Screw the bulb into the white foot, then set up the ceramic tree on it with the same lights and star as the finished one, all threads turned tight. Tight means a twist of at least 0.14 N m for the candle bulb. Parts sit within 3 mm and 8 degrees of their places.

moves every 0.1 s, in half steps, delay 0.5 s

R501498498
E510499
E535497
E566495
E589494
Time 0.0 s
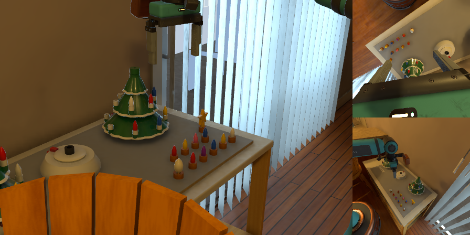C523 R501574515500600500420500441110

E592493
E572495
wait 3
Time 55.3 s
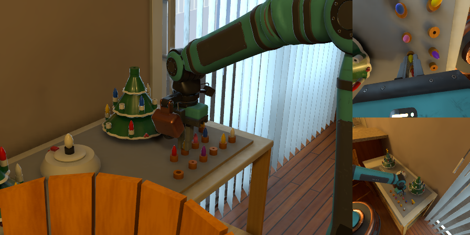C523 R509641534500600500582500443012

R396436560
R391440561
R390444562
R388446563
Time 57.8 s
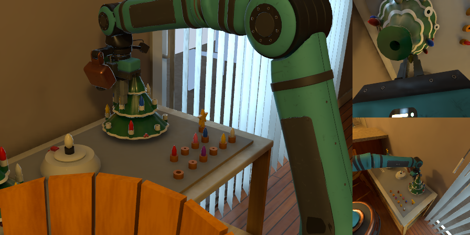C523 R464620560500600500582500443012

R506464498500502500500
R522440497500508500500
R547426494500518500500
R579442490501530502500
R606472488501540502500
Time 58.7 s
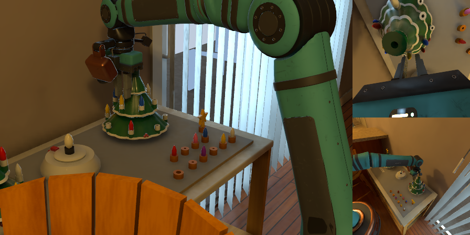C523 R467613559500600500580500440022

R630552485500550500500
R629554485501548498500
R621562486501546498500
R607566485501542498500
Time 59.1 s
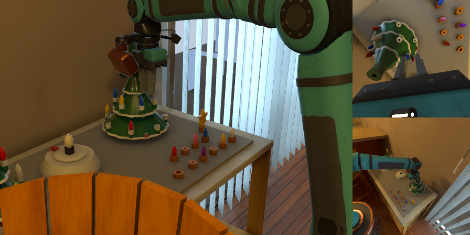C523 R486612557500600500563500422022

R577564490498530499500
R545550493500518500500
R519530496
hold
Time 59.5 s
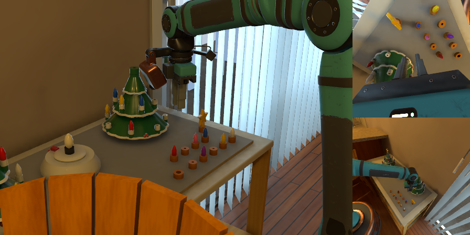C523 R508621555499600500538500407022

hold
hold
hold
hold
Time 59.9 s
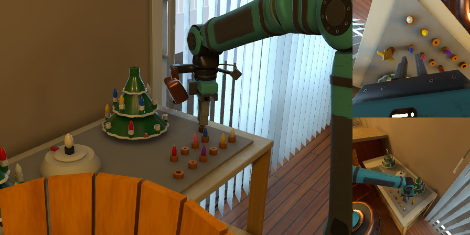C523 R523632554499600500518500402022

hold
R498496500
hold
hold
R500498498
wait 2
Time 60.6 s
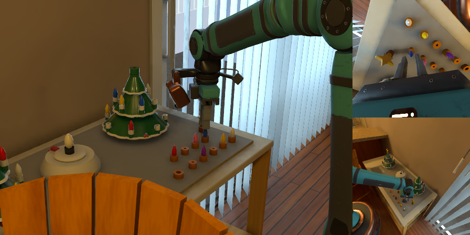C523 R523634554500600500518500402022

R501506496
R501516496
R501526496
R501532496
R501530496
R501524496
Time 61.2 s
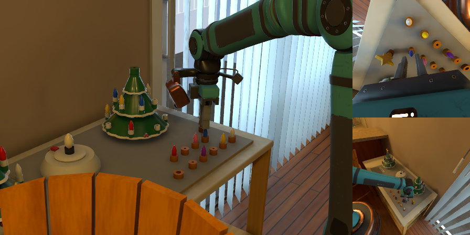C523 R523634554500600500518500402022

R500514498
hold
hold
R500498498500500500487
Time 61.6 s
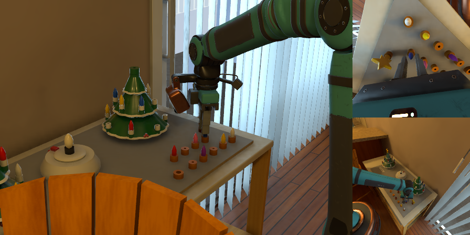C523 R523638553500600500518500402022

hold
hold
hold
R500494498
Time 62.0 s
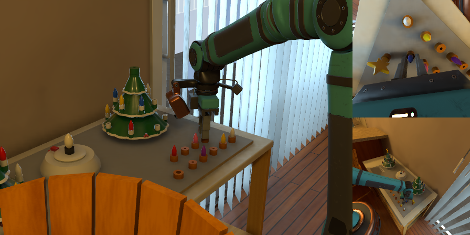C523 R523641553500600500518500402022

R500484498
R496468497
R477448492
R450434485
R417432477
R393436471500502500500
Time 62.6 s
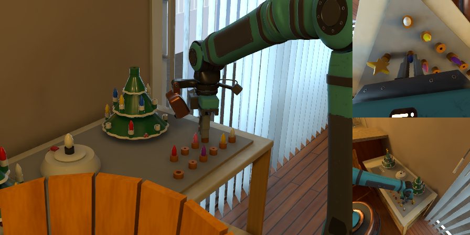C523 R523641553500600500518500402012

R379444470
R372448475500502500500
R371450486500502500500
R371450496
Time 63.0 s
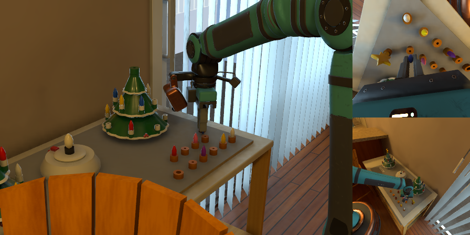C523 R521636553500600500518500402012

R372450511500502502500
R375450522500502502500
R377452535
R380462544500502500500
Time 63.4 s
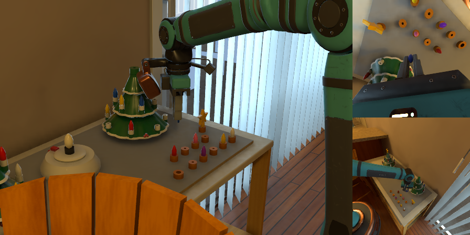C523 R504625548500600500517500401012

R388490545
R403528542
R430570532500502502500
R457592520
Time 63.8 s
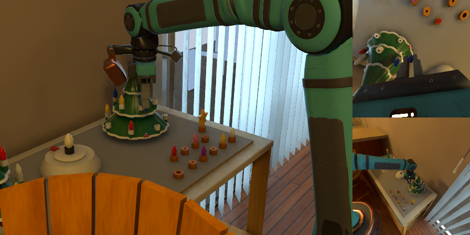C523 R479616549500600500516500401012

R480586509
R494564501
R500534500
hold
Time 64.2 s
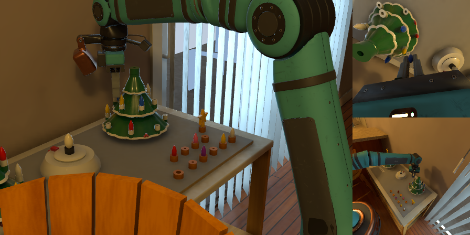C523 R460613556501600500515500401012

hold
hold
hold
hold
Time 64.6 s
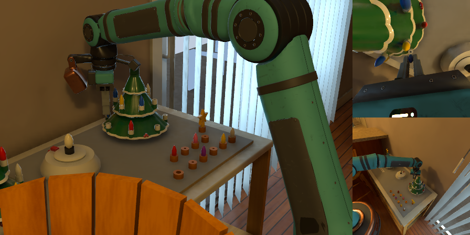C523 R454628559500600500514500401012

hold
R502498498
R504498499
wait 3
R500498500
R500502500
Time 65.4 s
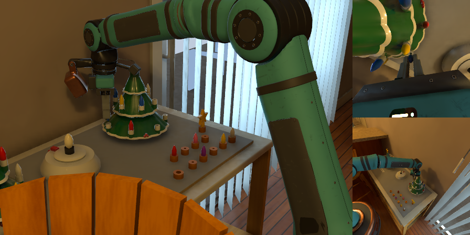C523 R454630559500600500514500401012

R500508500
R500514500
R500516498
R502516498
R502514498
R502510500
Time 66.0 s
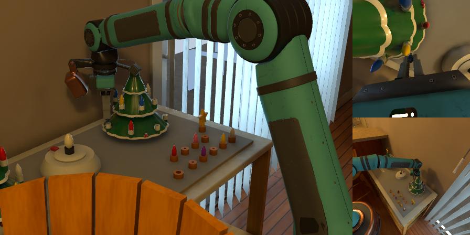C523 R454630559500600500514500401012

R500506500
R500502498500500500510
R502500498
R502498498
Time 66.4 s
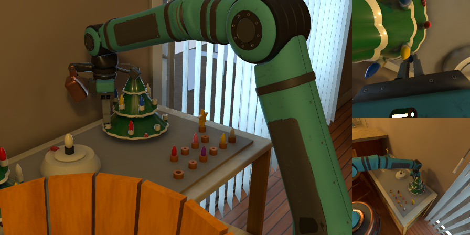C523 R454633559500600500514500401012

hold
R502494500
R502484498
R503470496500502500500
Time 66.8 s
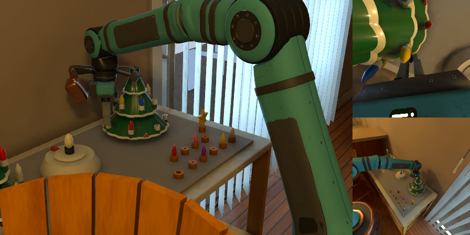C523 R454635559500600500514500401022

R510448483500512500500
R521436469500526500500
R535442442500546500500
R548462424502562500500
R559488411500574500500
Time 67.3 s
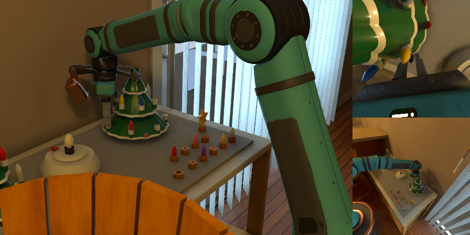C523 R454635559500600500514500401022

R567502410500580500500
R575510416500582500500
R581512424500582500500
R589512435500582500500
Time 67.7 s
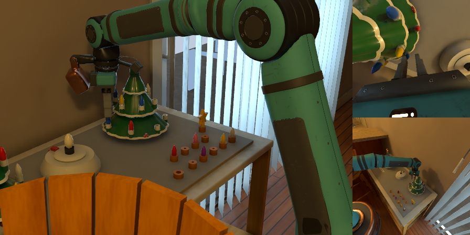C523 R457626555500600500502500400022

R596512446500582500500
R603512456500582500500
R606512464500580500500
R606516471500576500500
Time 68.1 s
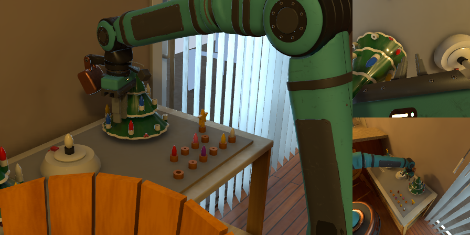C523 R466625542500600500464500407022

R598520477500570500500
R575524484498552499500
R548524489498534499500
R522516495
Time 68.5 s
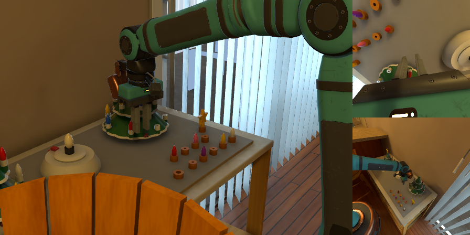C523 R480627531500600500425500434022

R509508498500506498500
hold
hold
hold
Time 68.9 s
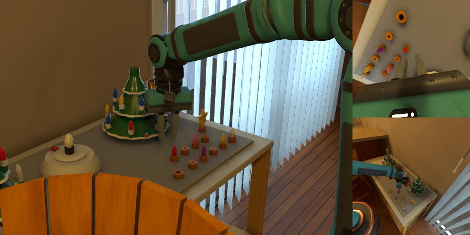C523 R499631526499600500403499476022

R500506498
R500516498
R500528498
R502532498
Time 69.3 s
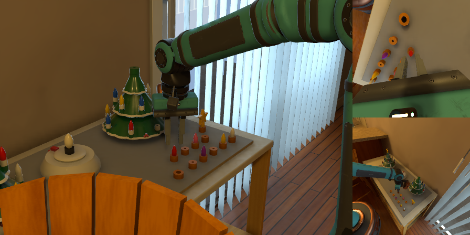C523 R502633526500600500401500483022

R502530498
R502524498
R500514498
R500506500502500500487
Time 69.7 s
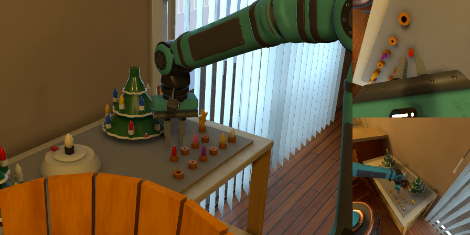C523 R502635526500600500401500483022

hold
hold
hold
R500496498
